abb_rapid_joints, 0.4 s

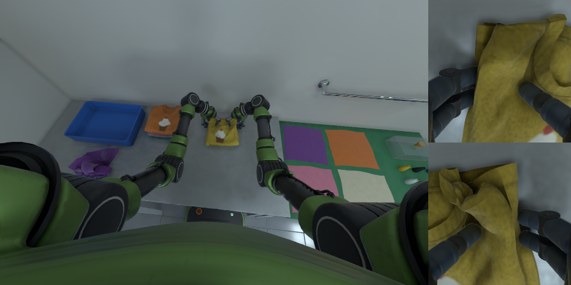R joints -5 26 73 48 -89 101, 631 -70 20, 3 16 -99, -5 -99 -16, 34, tips 0 -26 146, 12 25 147, -12 25 146. L joints -5 23 76 48 -86 104, 624 66 20, 4 -16 -99, 11 -98 16, 34, tips 0 26 145, 12 -24 147, -12 -25 146. Torso joints 598. Base. Head 5 62. Camera 98 6 784, 46 4 -88, 9 -100 0
T_ROB_R: MoveAbsJ [-4.9,25.5,73.0,48.3,-88.7,100.8], vmax, fine, tool0;
T_ROB_R: g_MoveTo 33.7;
T_ROB_R: Set_thumb [0.0,-26.0,145.6];
T_ROB_R: Set_index [11.5,24.5,146.6];
T_ROB_R: Set_middle [-11.5,25.0,146.2];
T_ROB_L: MoveAbsJ [-5.5,23.4,76.3,47.6,-86.5,104.2], vmax, fine, tool0;
T_ROB_L: g_MoveTo 34.1;
T_ROB_L: Set_thumb [0.0,26.4,145.5];
T_ROB_L: Set_index [11.5,-24.4,146.7];
T_ROB_L: Set_middle [-11.5,-25.2,146.3];
Set_torso [597.6];
Set_base [0.0,0.0,0.0];
Set_head [5.1,62.0];

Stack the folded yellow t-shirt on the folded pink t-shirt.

T_ROB_R: MoveAbsJ [-5.5,25.6,72.7,48.3,-88.0,101.0], vmax, fine, tool0;
T_ROB_R: g_MoveTo 20.0;
T_ROB_R: Set_thumb [0.0,-18.6,145.6];
T_ROB_R: Set_index [11.5,16.7,146.6];
T_ROB_R: Set_middle [-11.5,18.9,147.2];
T_ROB_L: MoveAbsJ [-6.2,23.5,76.0,47.4,-85.7,104.6], vmax, fine, tool0;
T_ROB_L: g_MoveTo 20.1;
T_ROB_L: Set_thumb [0.0,18.7,145.5];
T_ROB_L: Set_index [11.5,-16.6,146.8];
T_ROB_L: Set_middle [-11.5,-18.8,146.3];
Set_base [0.1,-0.1,0.0];
